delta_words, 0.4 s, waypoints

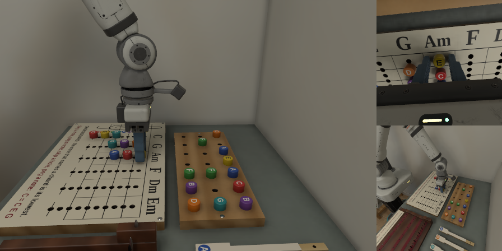R -103 291 565, 0 100 0, 7 0 -100, 34. Camera 305, 1 37 93, 100 -2 0

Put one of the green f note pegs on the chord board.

R right 15 up 27 near 11 tipaway 0
